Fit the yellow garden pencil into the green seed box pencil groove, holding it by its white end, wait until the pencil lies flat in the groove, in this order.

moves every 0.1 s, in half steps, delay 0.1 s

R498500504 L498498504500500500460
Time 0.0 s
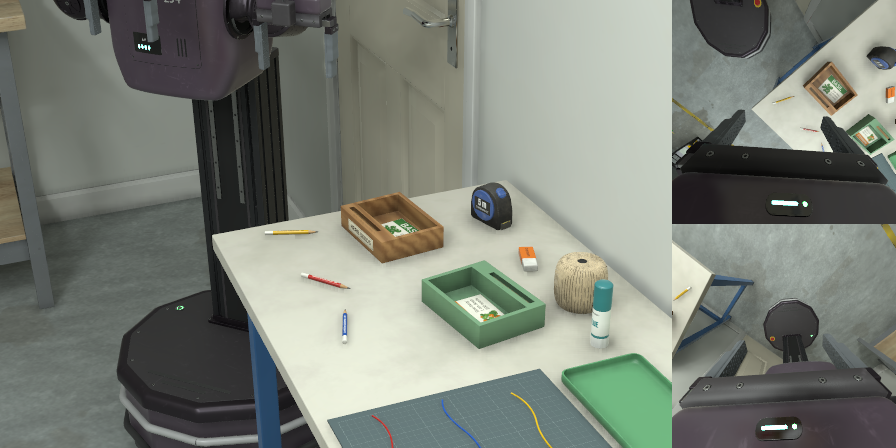C527 R402644724500600500410500544110e352572788 L478648680500600500590500456110e512583748

L494510499503508499460
L485530495504520497460
R499498502 L475550488507532495500
L466566484511544492500
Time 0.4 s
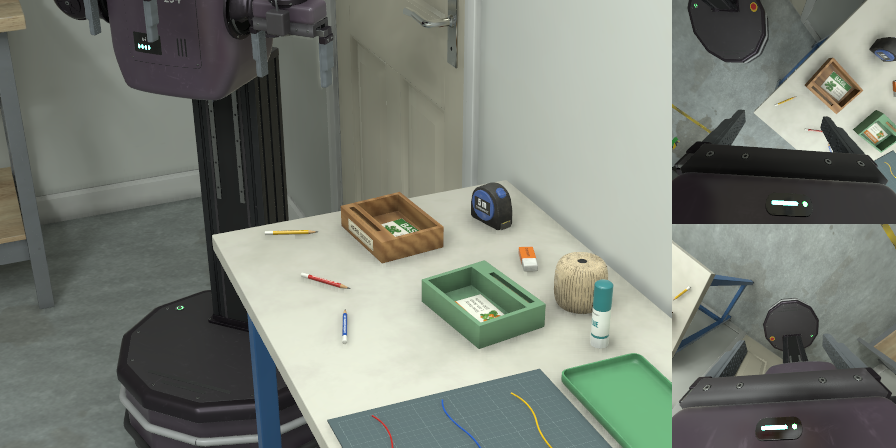C527 R402644724500600500410500544110e352572788 L476654678502600504583500444103e510582742

L460576481511548490460
L459578478510550489460
L461578479508552488460e460512421
L463580480508552488468e464526414
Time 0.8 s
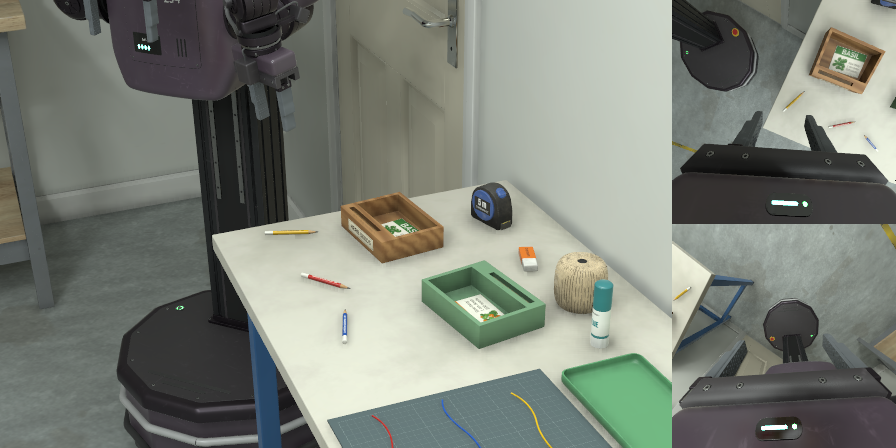C527 R402644724500600500410500544110e352572789 L467672673514599509556500417046e502583726

L469580481506552487500e462530417
L474582481504552487500e459534423
L478582485502550486500e463536429
L485580490502546487500e469542436
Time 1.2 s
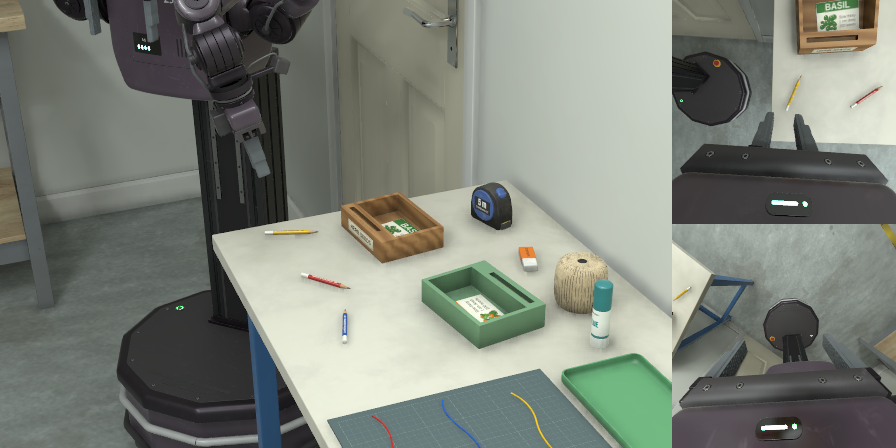C527 R402644724500600500410500544110e352572789 L461691669528596506519500402028e493590709

L493566497501538489500e482542449
L498546499499528493500e490532466
L500524500499516497500
L499508502498506499500
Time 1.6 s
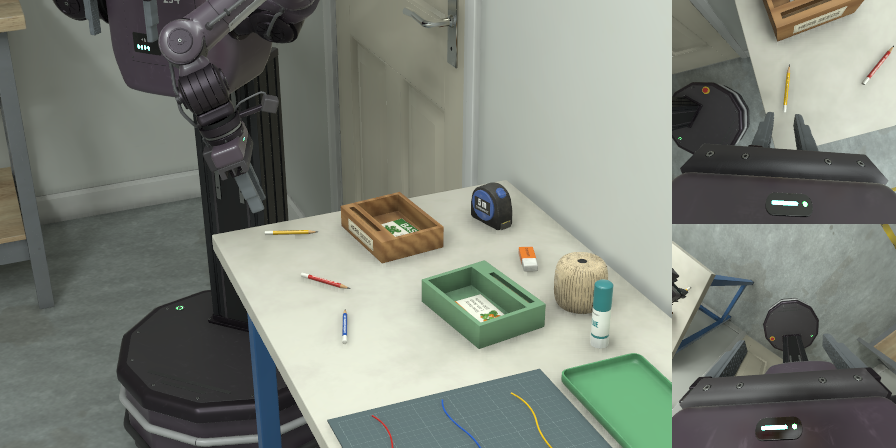C527 R402644724500600500410500544110e352572789 L460702667534594500498501400028e490597702

hold
hold
hold
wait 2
L500496504
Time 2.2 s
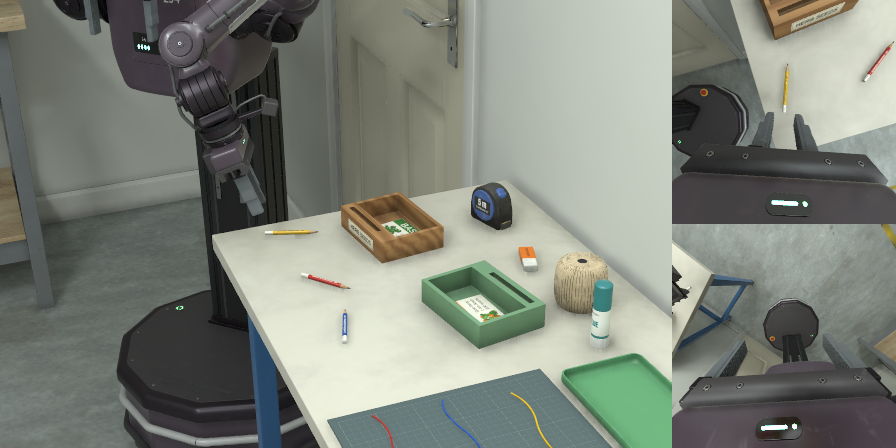C527 R402644724500600500410500544110e352572788 L460702668534594499497500400028e490597701

hold
hold
L501500503
L511508501
L521520501
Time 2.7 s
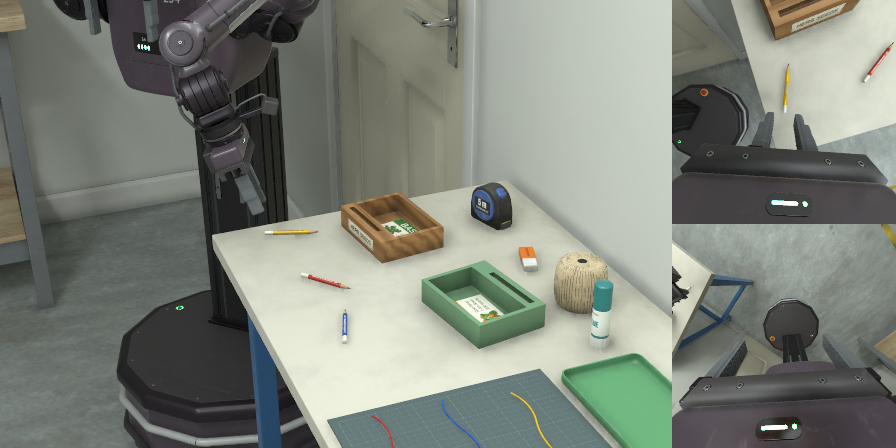C527 R402644724500600500410500544110e352572788 L461702668534594499497500400028e491597702

L519532502
L512540503
L504534502
L501524503e499522484
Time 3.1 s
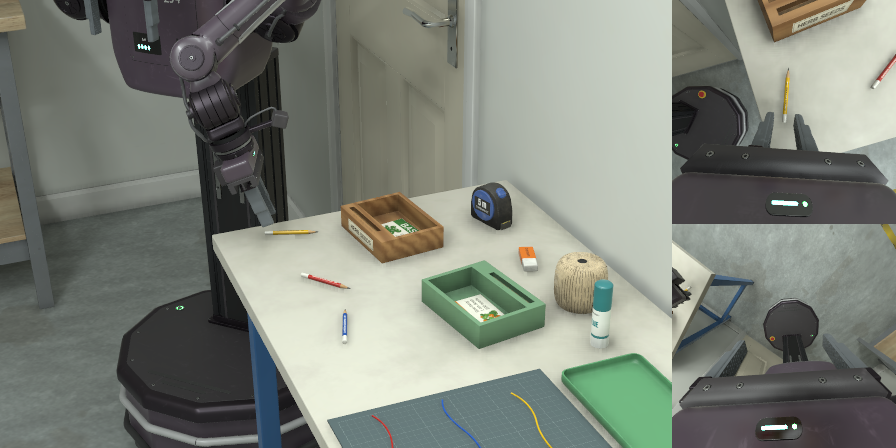C527 R402644724500600500410500544110e352572788 L464710668534594499497500400028e492600699

L498512504e503518488
hold
hold
L499498502500500500472
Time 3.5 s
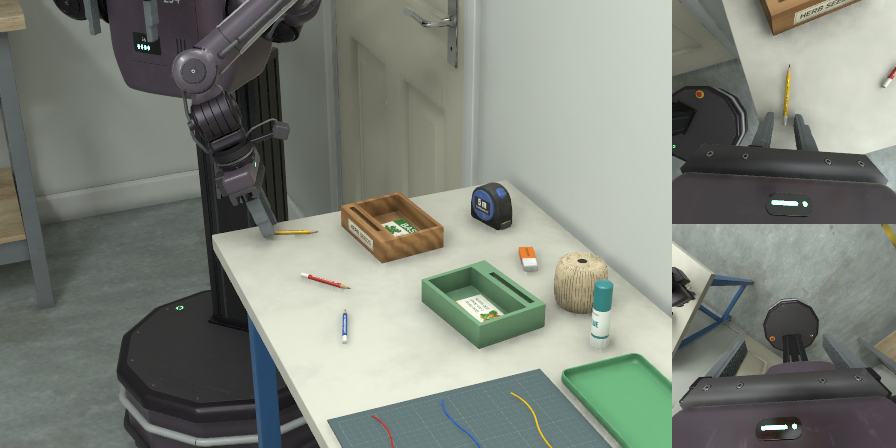C527 R402644724500600500410500544110e352572789 L464712668534594499497500400028e492602698

hold
hold
hold
hold
hold
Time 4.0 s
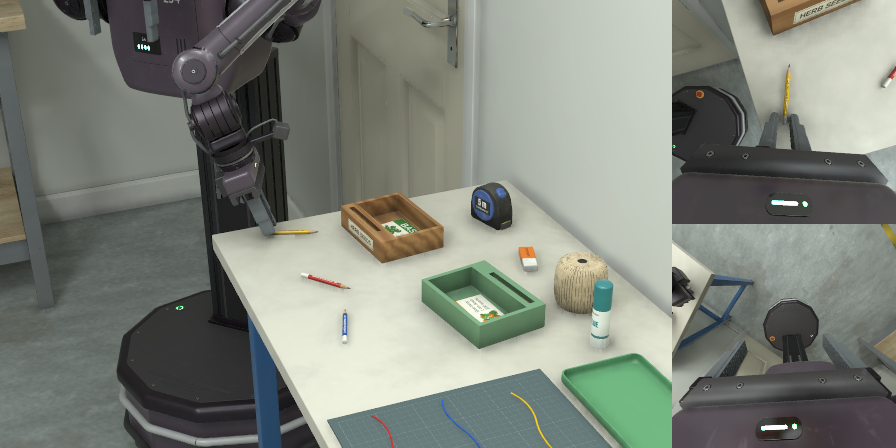C527 R402644724500600500410500544110e352572789 L464712668534594499497500400006e492603698

hold
hold
L501486503500506500500
L499472502500514500528
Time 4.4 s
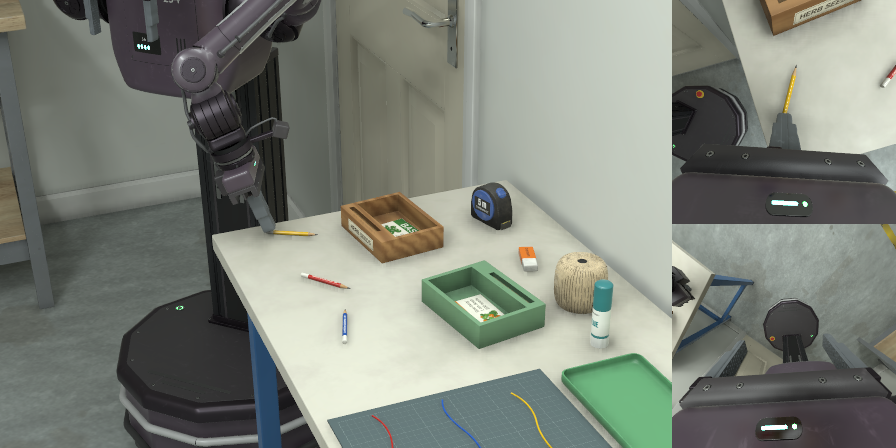C527 R402644724500600500410500544110e352572788 L464712668534594499497500400000e493602698

L492470507500520500500
L486478511500522500500
L489488508500516500500
hold
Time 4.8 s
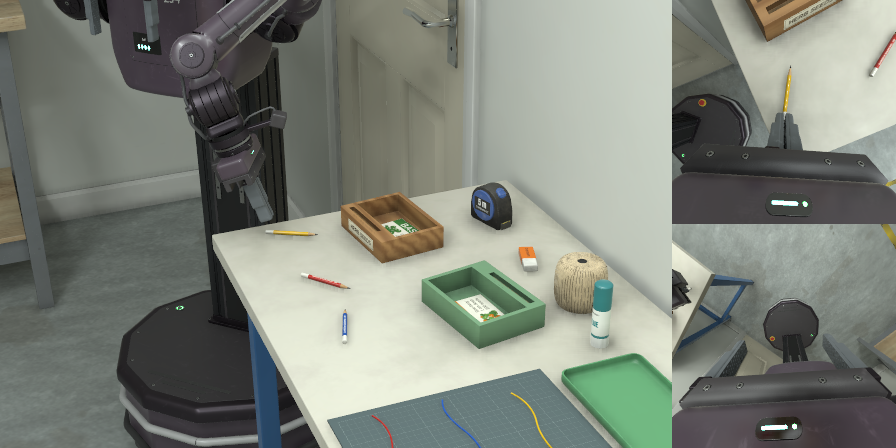C527 R402644724500600500410500544110e352572789 L463707669533594495484500401009e493599701

hold
hold
hold
hold
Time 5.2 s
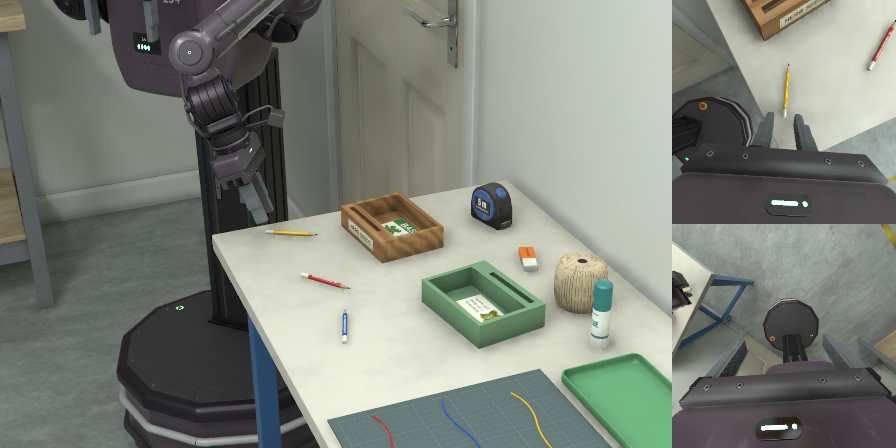C527 R402644724500600500410500544110e352572788 L463707669533594494481500402028e493599701

hold
L509510500498498499500
L517524497
L512530497
L504526500
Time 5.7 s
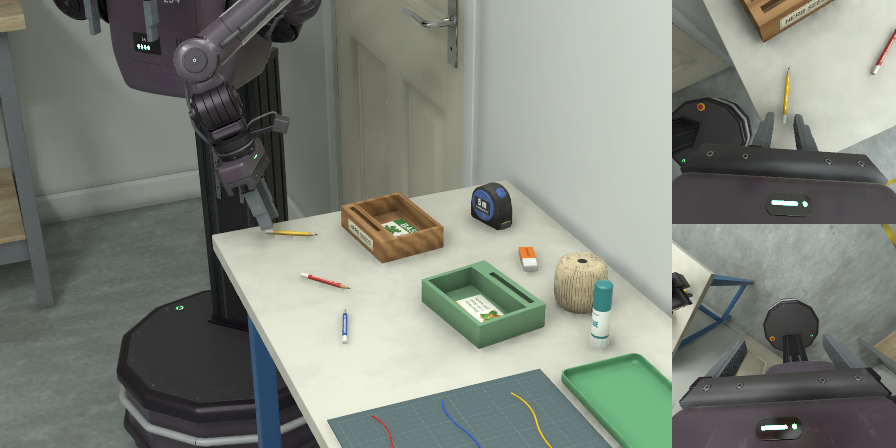C527 R402644724500600500410500544110e352572789 L465710668534594494482500402028e494600700

L499514502
hold
L499498502
L499498502500500500472
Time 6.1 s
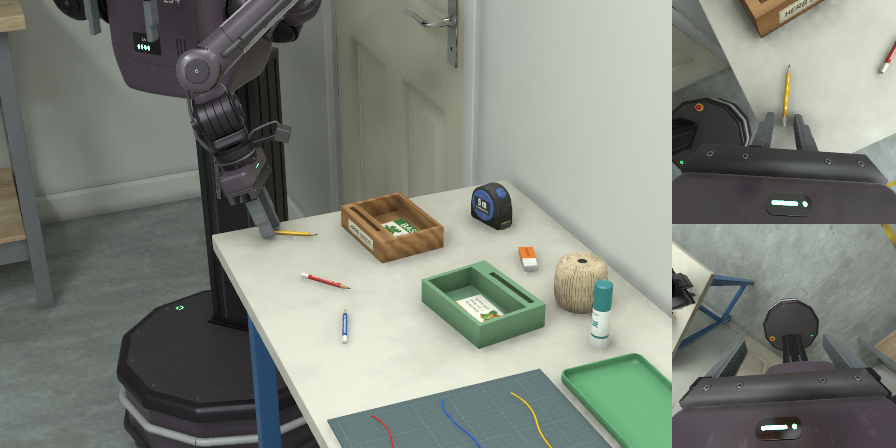C527 R402644724500600500410500544110e352572789 L465713668534594494482500402028e493602699

hold
hold
hold
hold
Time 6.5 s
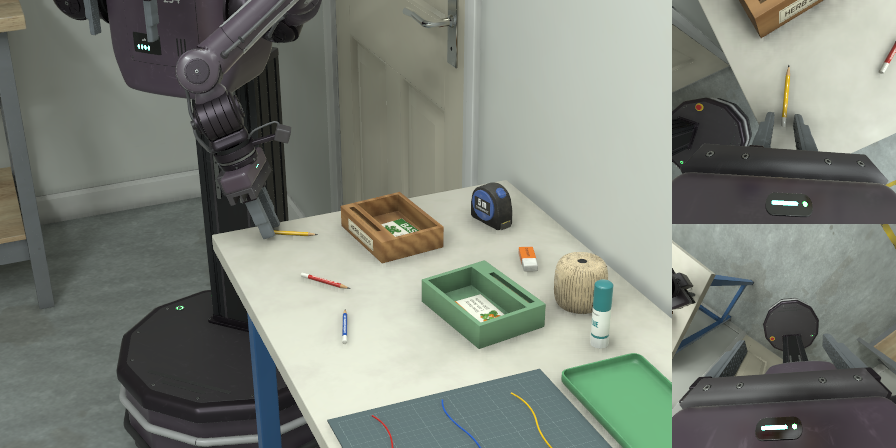C527 R402644724500600500410500544110e352572789 L465713668534594494482500402013e493602699

hold
L501498503
hold
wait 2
L499474502
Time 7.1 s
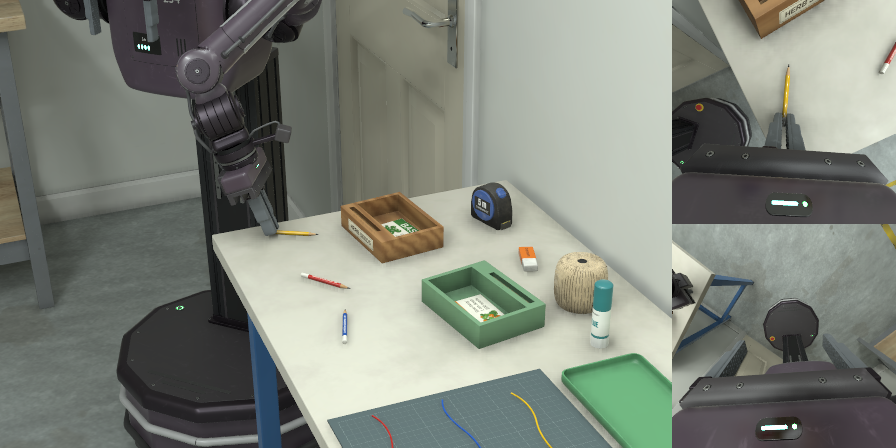C527 R402644724500600500410500544110e352572789 L465713668534594494482500402006e493602699

L500450500
L509428495500506500500
L524422487500514500500
L551442469501518503500
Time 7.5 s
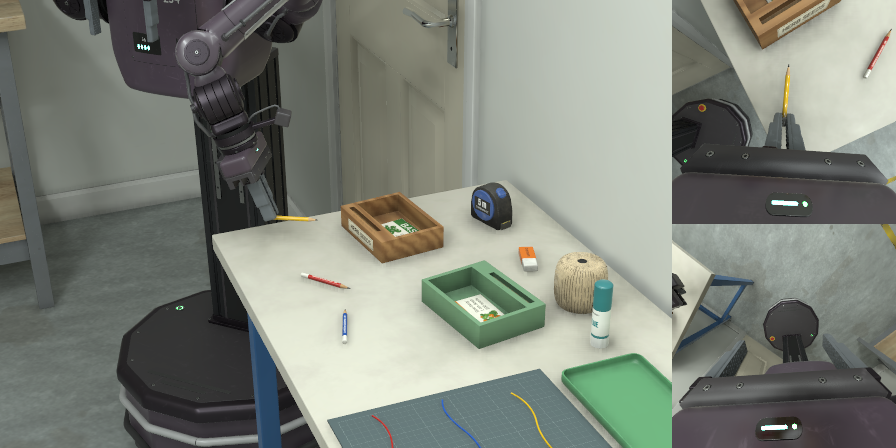C527 R402644724500600500410500544110e352572789 L466701666533594492479500402006e499596706

L573470451501522503500
L583488442501524503500
L586496441500526500500
L586498441500526500500
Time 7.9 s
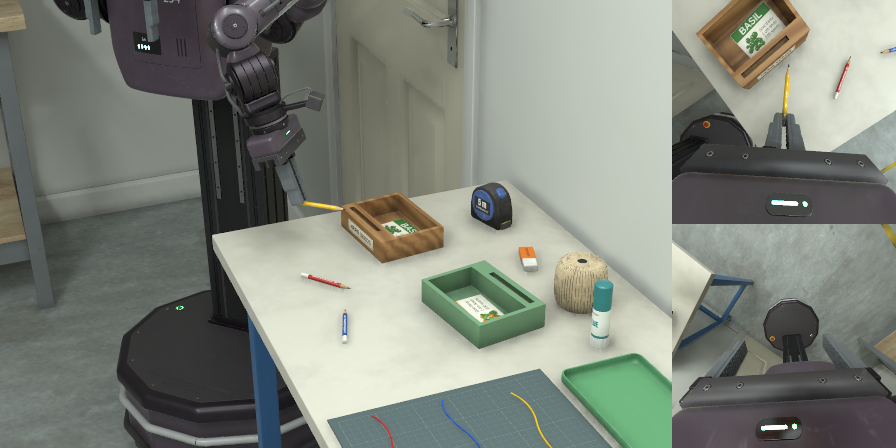C527 R402644724500600500410500544110e352572788 L480696657529595489465500406006e508598711

L585496443499524502500
L587496444499524502500
L586498441499526502500
L586498441501526503500
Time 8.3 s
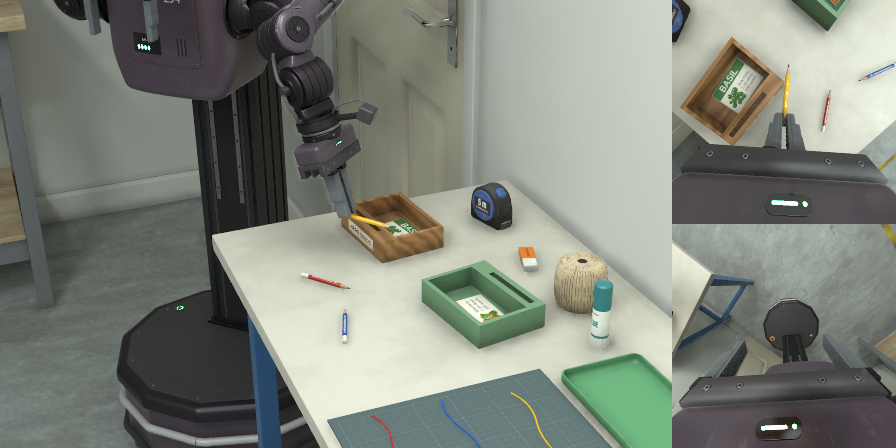C527 R402644724500600500410500544110e351572789 L502696643524596484446500416006e517603715

L586498441502524501500
L585498443500524500500
L585498443499526502500
L585496443501526503500
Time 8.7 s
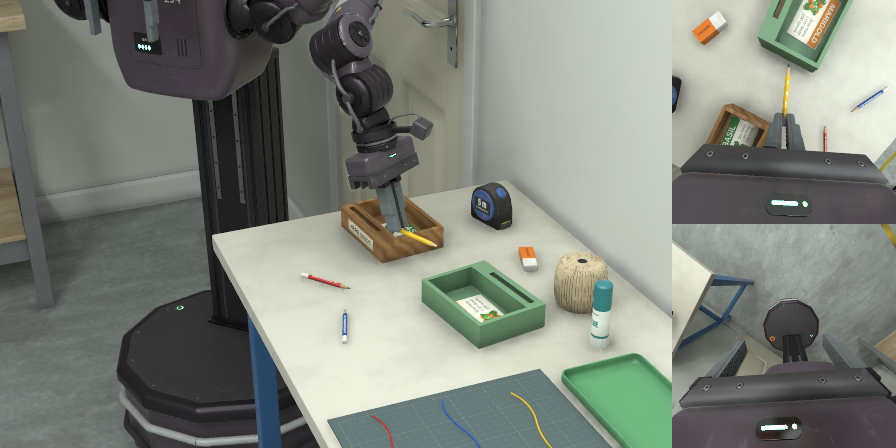C527 R402644724500600500410500544110e351572789 L521696629519596482431500428006e517606712

L587498444502524501500
L585498443500524500500
L581498446502524501500
L572502452502522501500
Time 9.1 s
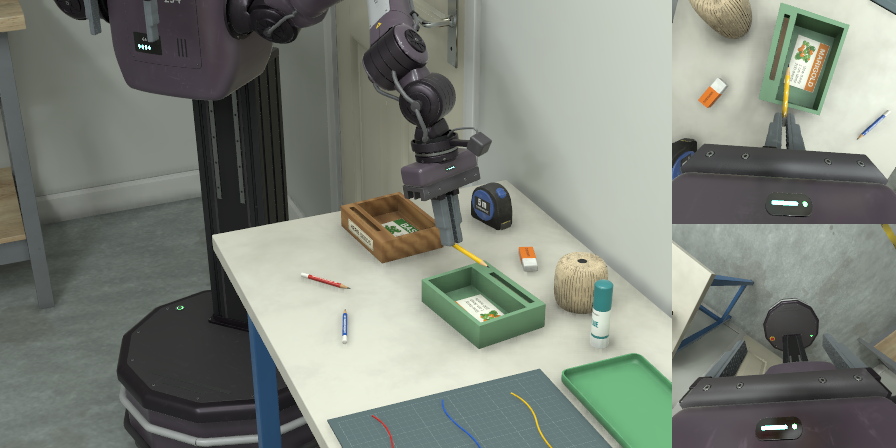C527 R402644724500600500410500544110e351572789 L540696616514597480418500442006e510612702

L557508461500518500500
L535514477500512500500
L512516493500508500500
L502510501
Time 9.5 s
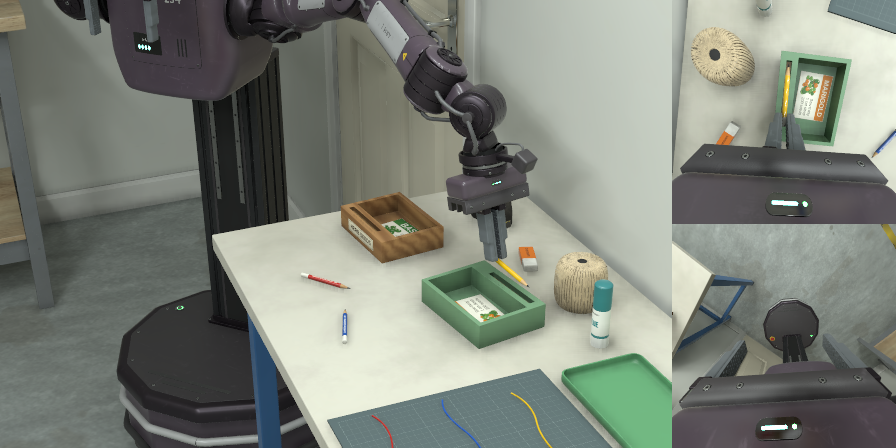C527 R402644724500600500410500544110e351572789 L551699609511597481412501452006e507622695

hold
hold
hold
hold
hold
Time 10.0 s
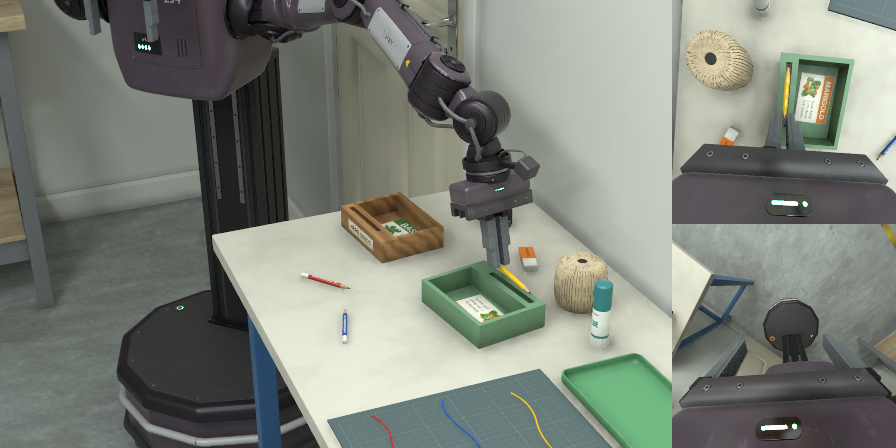C527 R402644724500600500410500544110e351572789 L551700608511597480412501453006e507622695

L497496505
L495496506
hold
hold
hold
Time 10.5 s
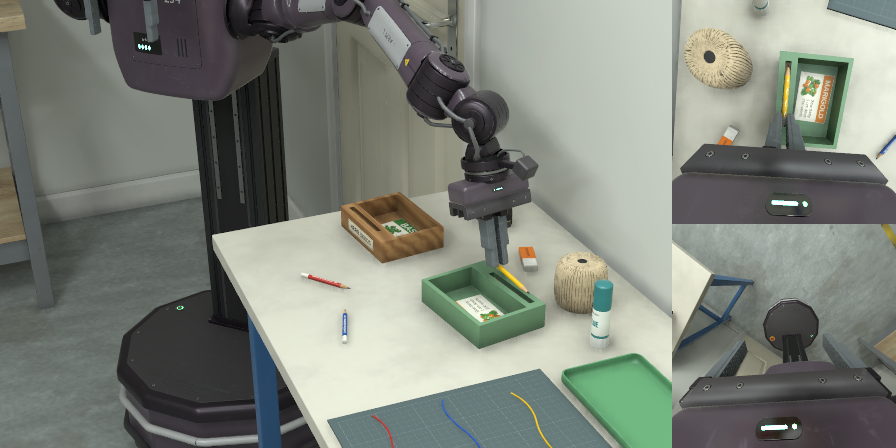C527 R402644724500600500410500544110e351572789 L551700609511597480412501453006e507622695

L498506504
L498512504
L498514504
L498510504497500501500
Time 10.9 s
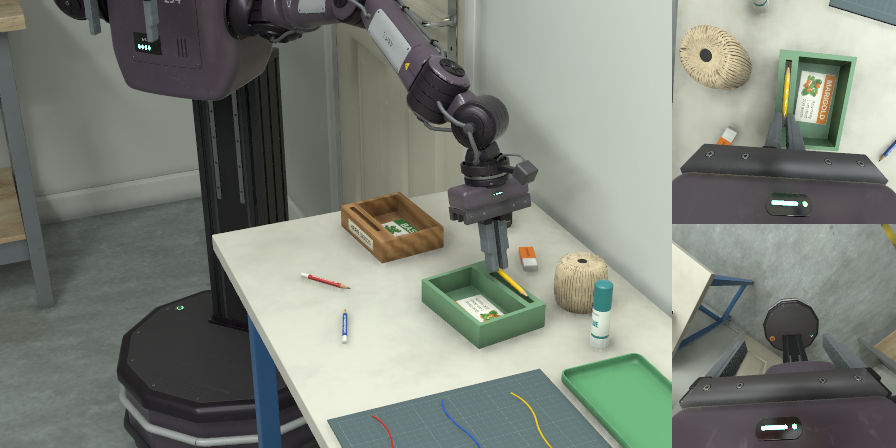C527 R402644724500600500410500544110e351572789 L551702609511597480412501453006e507623695

L498508504
L498504504
hold
hold
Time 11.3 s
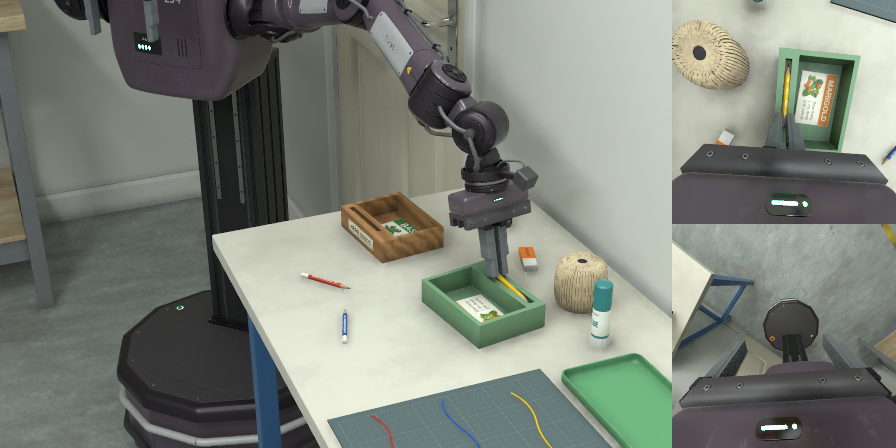C527 R402644724500600500410500544110e351572789 L551704609511597479412500453006e508623695

hold
L499498506500500500514
hold
hold
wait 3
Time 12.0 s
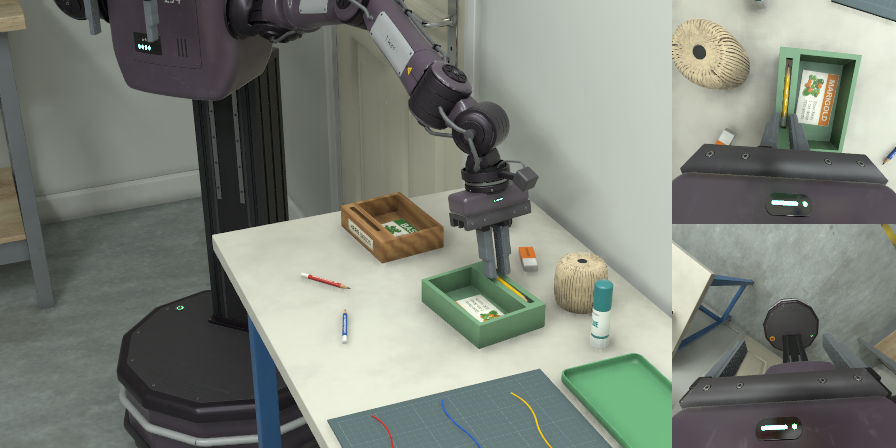C527 R402644724500600500410500544110e351572789 L551704609511597479412500453020e508623695

hold
hold
L497476507500500500520
L494454513500500500540
L490434517500500500540
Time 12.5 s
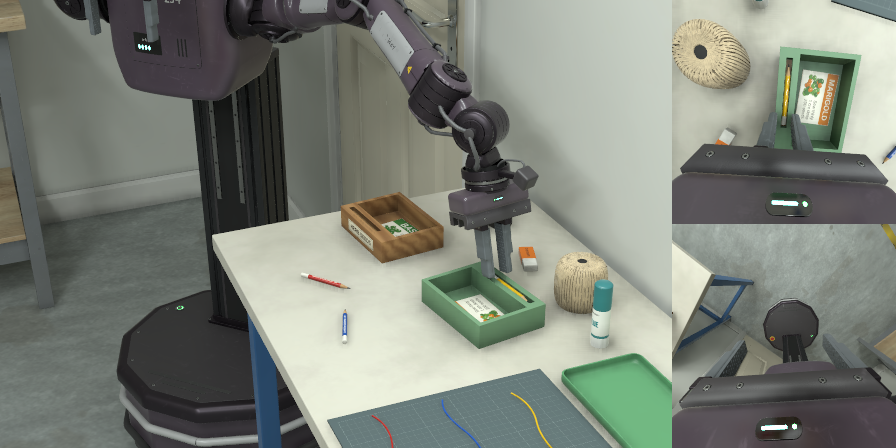C527 R402644724500600500410500544110e351572789 L551701609511597480412500453020e508620697

L490426520500500500540
L491430518500500500540
L493446514500500500540
L496470509500500500540
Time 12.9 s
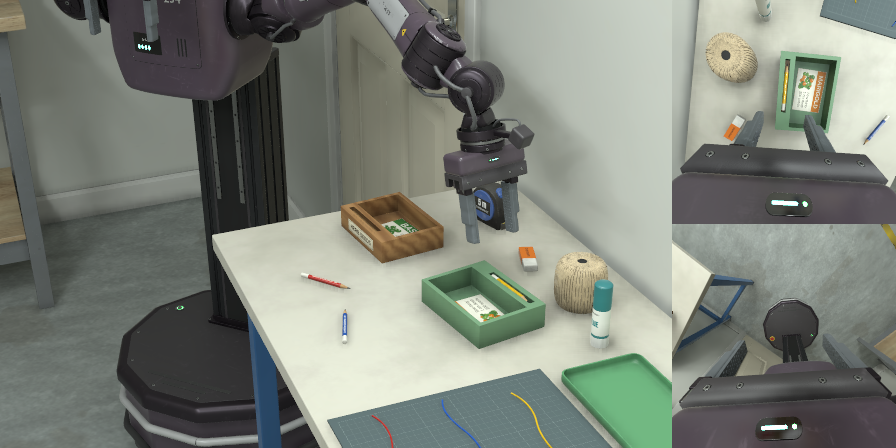C527 R402644724500600500410500544110e351572789 L549686612511597479412500453072e508612700

L499490506502500501531
hold
L498498504
hold
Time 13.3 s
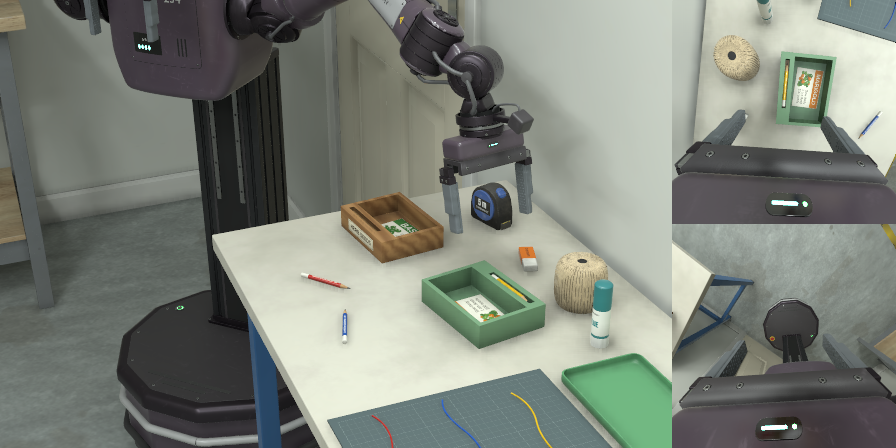C527 R402644724500600500410500544110e351572789 L549685613510597480412500453110e507611700

hold
hold
L496496503
hold
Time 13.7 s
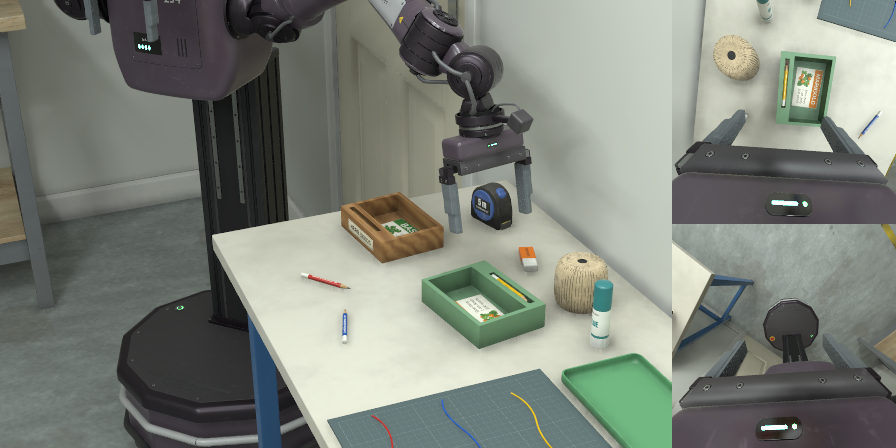C527 R402644724500600500410500544110e351572789 L549684613510597480412500453110e507611700

hold
hold
hold
hold
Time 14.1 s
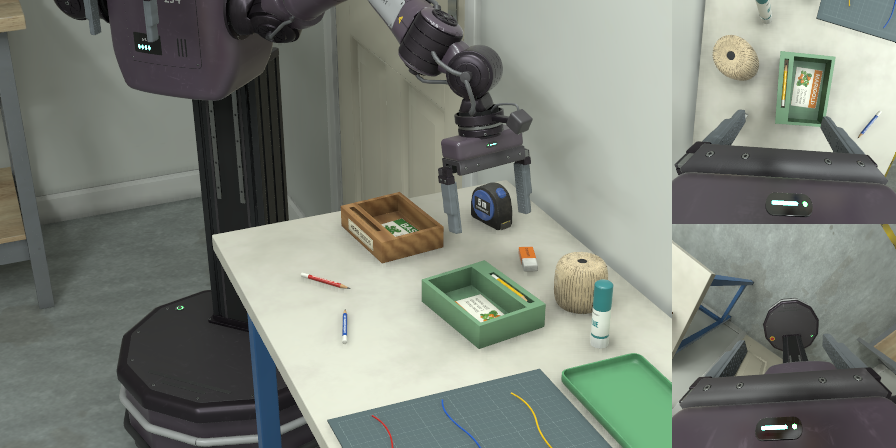C527 R402644724500600500410500544110e351572789 L548684613510597480412500453110e507611700

hold
hold
hold
hold
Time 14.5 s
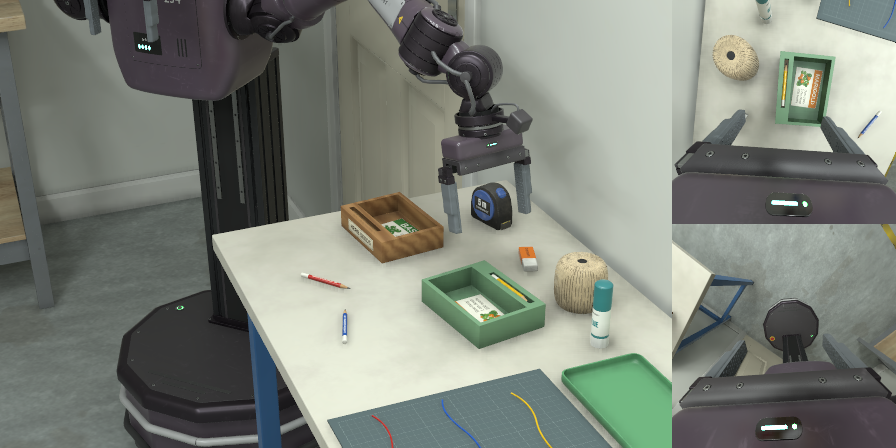C527 R402644724500600500410500544110e351572789 L548684613510597480412500453110e507611700

hold
hold
hold
hold
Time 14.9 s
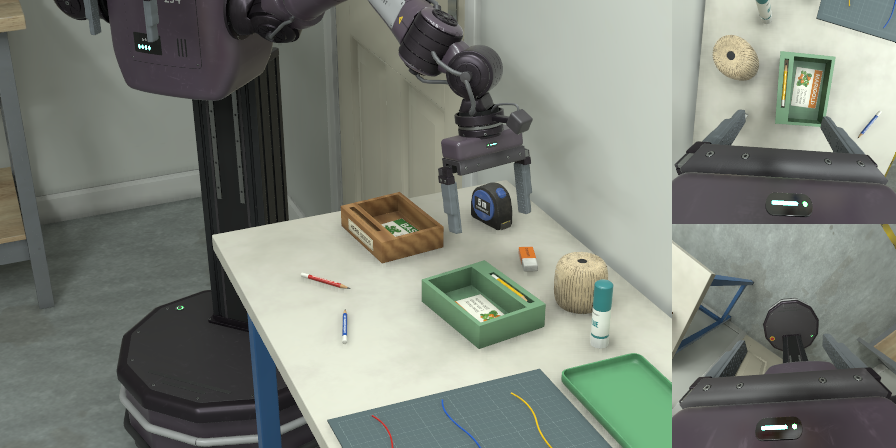C527 R402644724500600500410500544110e351572789 L548684613510597480412500453110e507611700

hold
hold
hold
hold
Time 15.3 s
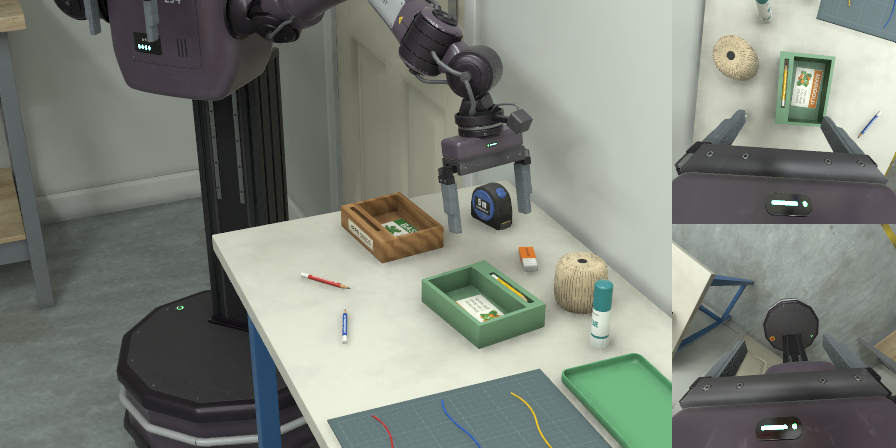C527 R402644724500600500410500544110e351572789 L548684613510597480412500453110e507611700

hold
hold
hold
hold
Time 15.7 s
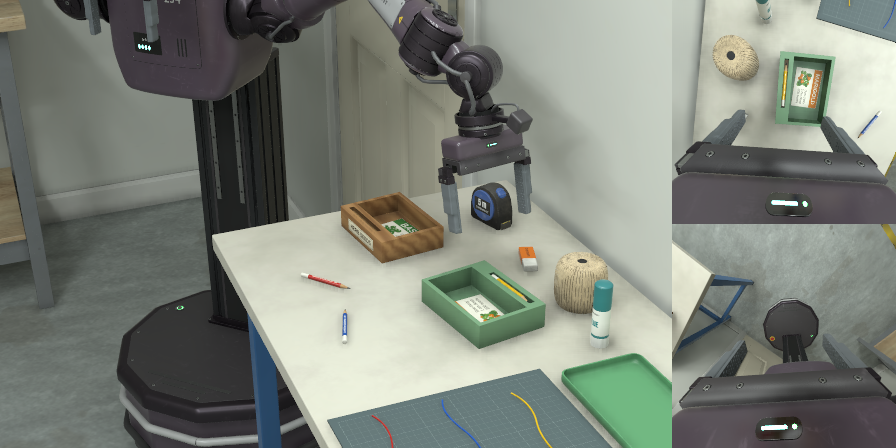C527 R402644724500600500410500544110e351572789 L548684613510597480412500453110e507611700

done
